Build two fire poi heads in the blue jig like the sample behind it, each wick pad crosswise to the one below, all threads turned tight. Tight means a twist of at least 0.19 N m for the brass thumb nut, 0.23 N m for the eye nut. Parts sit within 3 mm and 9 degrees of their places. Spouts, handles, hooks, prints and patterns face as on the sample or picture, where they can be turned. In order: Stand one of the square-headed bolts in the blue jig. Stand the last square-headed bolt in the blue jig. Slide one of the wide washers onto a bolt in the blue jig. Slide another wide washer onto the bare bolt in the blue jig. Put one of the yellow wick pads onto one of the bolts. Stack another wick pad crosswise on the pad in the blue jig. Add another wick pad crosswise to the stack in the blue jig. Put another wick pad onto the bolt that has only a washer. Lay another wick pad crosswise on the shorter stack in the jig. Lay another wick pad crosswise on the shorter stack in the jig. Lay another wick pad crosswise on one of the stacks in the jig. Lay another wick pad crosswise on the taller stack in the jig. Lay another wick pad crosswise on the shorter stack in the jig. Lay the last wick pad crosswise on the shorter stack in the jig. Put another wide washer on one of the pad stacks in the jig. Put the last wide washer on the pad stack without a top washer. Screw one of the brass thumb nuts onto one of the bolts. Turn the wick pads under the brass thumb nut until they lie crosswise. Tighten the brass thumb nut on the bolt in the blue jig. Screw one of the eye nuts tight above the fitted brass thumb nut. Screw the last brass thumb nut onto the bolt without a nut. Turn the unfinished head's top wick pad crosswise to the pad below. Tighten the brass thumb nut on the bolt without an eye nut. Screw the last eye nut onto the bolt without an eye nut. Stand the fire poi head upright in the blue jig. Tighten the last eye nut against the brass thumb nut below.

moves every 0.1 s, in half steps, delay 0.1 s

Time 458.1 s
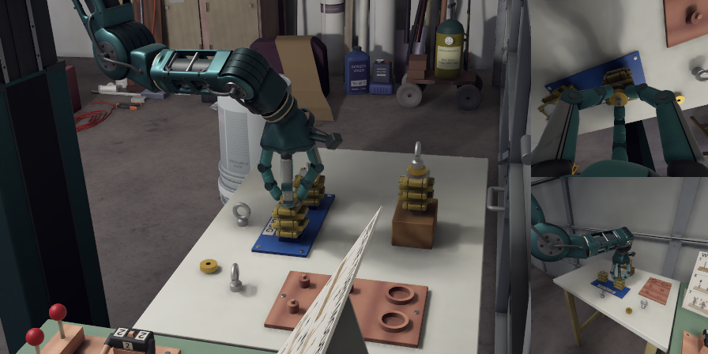C525 R503638533500600500409500459027t500480651i516509651m477513654e433578563

R500500500500492500500t500496499m498501499
R500500500500486500500t500498500
R500500500500466500500m499500500
R500500500500442500500
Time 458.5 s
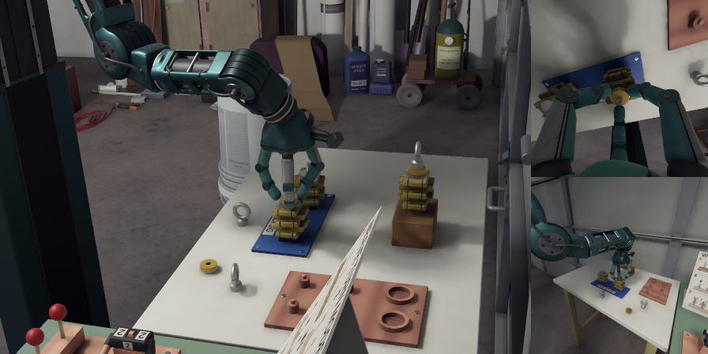C525 R503638533500600500412500452032t500477651i519511650m476514653e434578563

R501500497500428500500m501500500
R501500497500424500500i499499500
R502500499500432500500
R500498500500446500500
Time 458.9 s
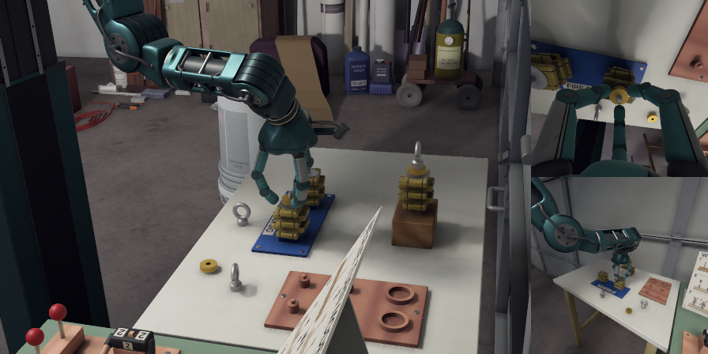C525 R503638533500600500448500415032t500477651i519511650m476514653e440573557

R500498500502466499500
hold
hold
Rt500498502i503502502m501499500
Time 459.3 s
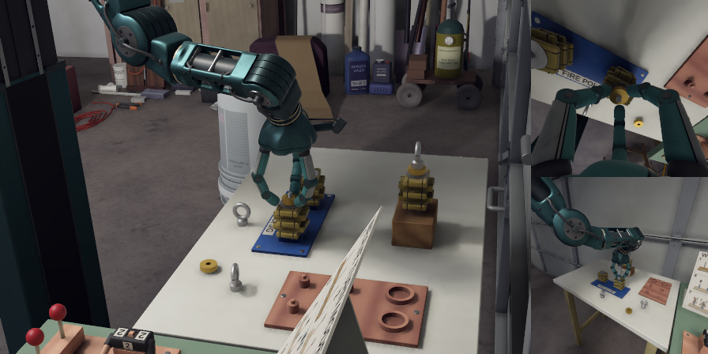C525 R503638533500600500466501406031t500477651i519511651m476514653e444570554

Rt500501502m505497500
Rt500503501
Rt500505500m505497500
Rt500506500m505497500
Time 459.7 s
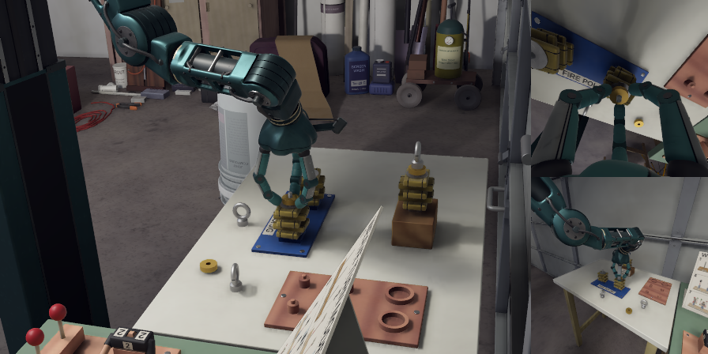C525 R503638533500600501466501406030t500478653i521512652m480511653e444570554

Rt500501500m502499500
Rt500503498i495497498m505497497
Rt500507496i491495496m509495495
Rt500510495i488493494m512493493
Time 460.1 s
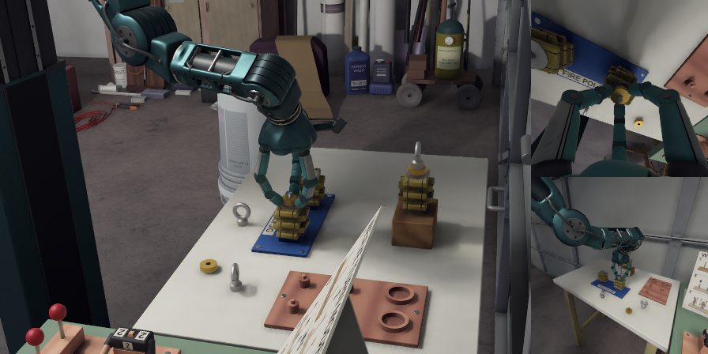C525 R503638533500600500466500406026t500480653i520511652m482510653e444570554

Ri491495496m511494495
Rt500507497i493496497m509495496
hold
hold
R501500502498520501500t500510496i490494496m511493494
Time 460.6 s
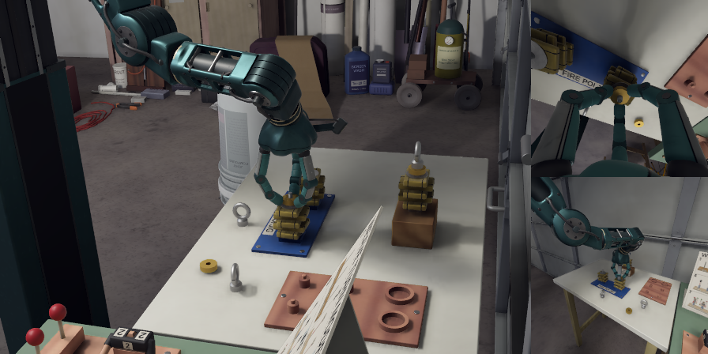C525 R503638533500600500466500406024t500481652i519511651m483510652e444570554

R500500504498542501500t500517492i482489490m520488488
R499500503500552500500t500522488i475485485m527484482
R501500502500550500500t500524486i474485483m528483480
R502498499500532500500t500527484i470482479m530482477
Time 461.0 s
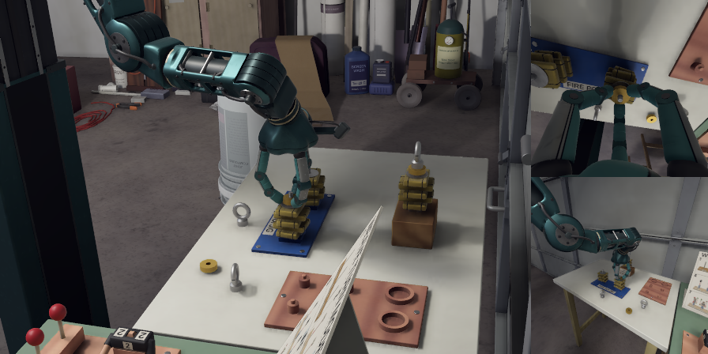C525 R503638533499600500437500422021t500483651i519511652m485509651e439574558

Rt500526483i465479473m532481474
R500500500499502498500t500527483i463478470m533481473
hold
R500498500i463478472
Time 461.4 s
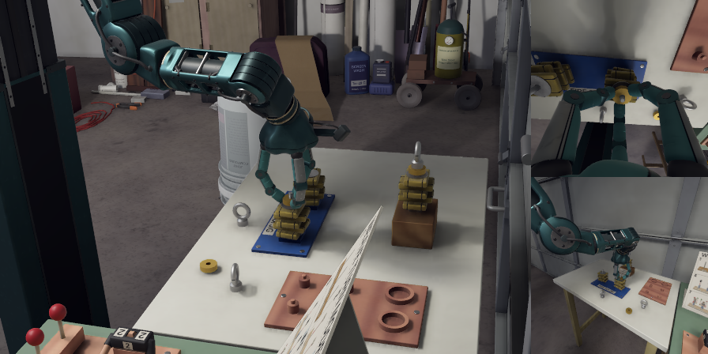C525 R503638533500600500434500425020t500484650i520511652m486508650e438574559

R500498500500504500500
R500500500500512500500
R500500500500522500500
R499498498500530500500
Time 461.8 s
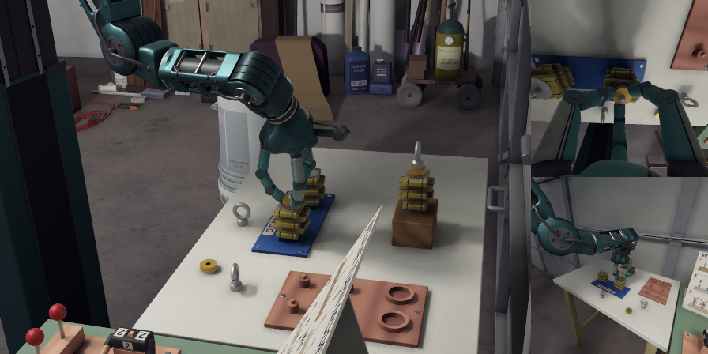C525 R503638534500600499430499429020t500485650i520512652m486508650e438575559

R499498498500530500500
R499500498500518500500t500525484i462478470m532482474
hold
Rm533483474
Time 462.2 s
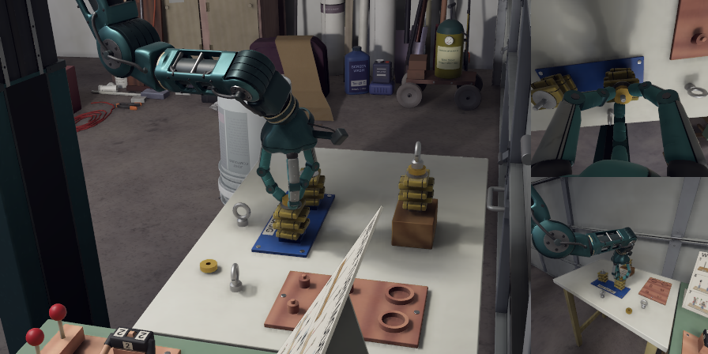C525 R503638533500600499420499440020t500485650i520512652m486508650e436576561

Rm533483475
Rm533483475
Rm533483475
R500500500500508500500m533484475
R500500500500522500500m533484475
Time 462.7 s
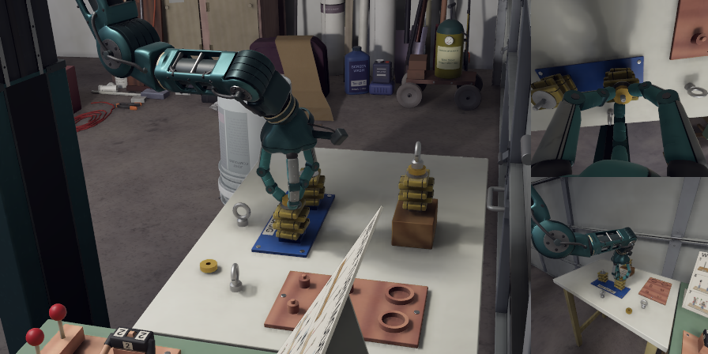C525 R503638533500600499420499440020t500485650i520512652m486508650e436576561

R500500500500532500500t501524485i462478469m533484475
R500500500500536500500t501524485m533484475
R500498500502532499500t501524485m533484475
R499498498502520499500t501524485m533485475
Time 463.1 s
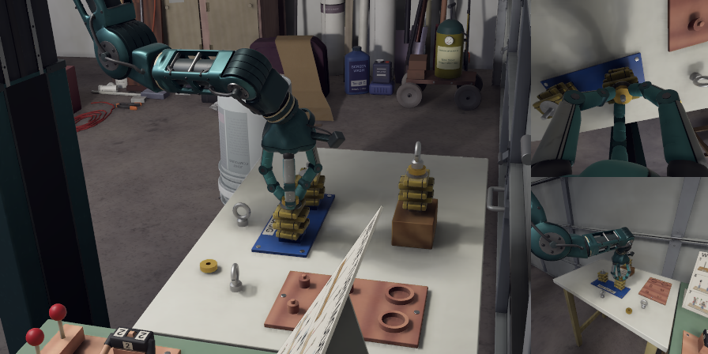C525 R503638533499600499410499456020t500485650i520512652m486508650e434578563

Rt501524485m533485475
Rt501524485m533485475
Rt501524485i461477468m533485475
R499500498500508500500t501524485i461477468m533485475
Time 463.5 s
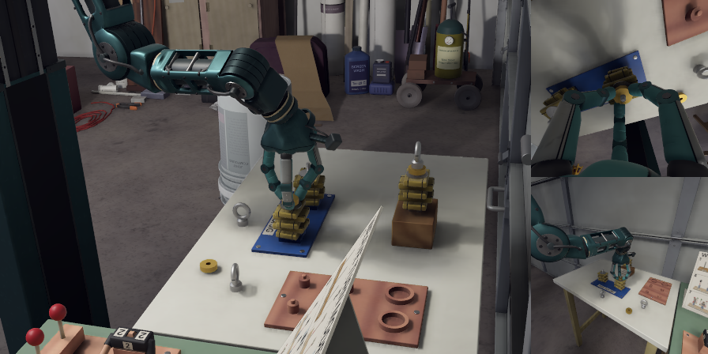C525 R504638533500600500407500463020t500485650i521512652m486508650e433578564

R499500498500526500500t501524485m533486475
R497500499498540501500t501524485m533486476
R497500499500546500500t501524486m533486476
R497500499500540500500t501524485m533486476
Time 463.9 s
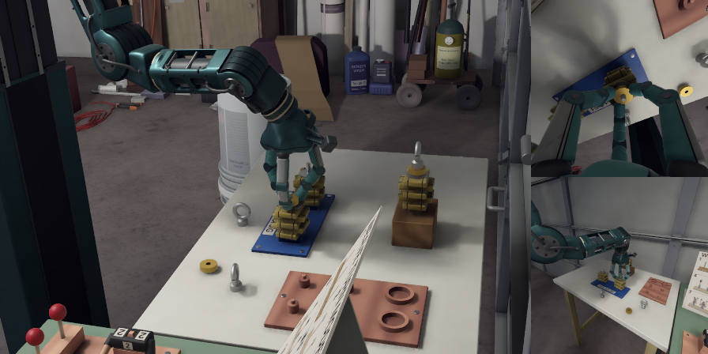C525 R504638533500600500402499479021t500485650i522512652m486508650e432579566

R496500497500526500500t501521487i459476467m534487476
Rt502514491i456475466m530490479
Rt502513492i456475465m530491479
Rt502512493i456475465m530491480
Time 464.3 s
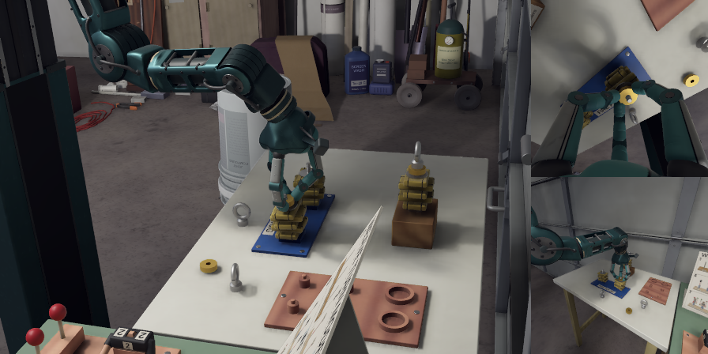C525 R503638533500600500400500493017t500492647i525515653m489506649e430580567

Rt502512493m530492480
Rt502512492i455475464m530492480
Rt502512493i455475464m530493480
Rt502511493i455475464m530493481
